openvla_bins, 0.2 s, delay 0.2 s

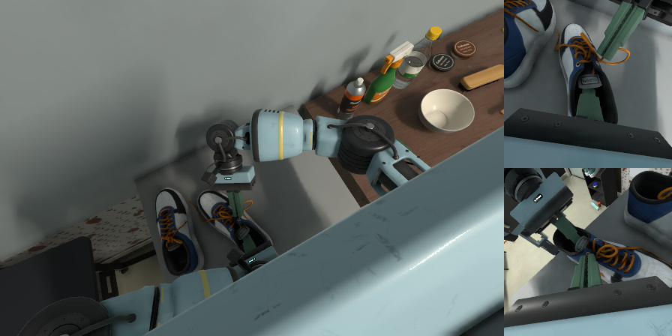R -37 116 641, 14 93 34, -95 4 30, 3. L -13 193 643, -22 -33 92, 88 -48 4, 0. Base. Camera 744, -11 -33 -94

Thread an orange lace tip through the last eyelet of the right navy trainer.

130 129 127 134 140 144 14 128 128 128 128 128 128 1 128 128 128
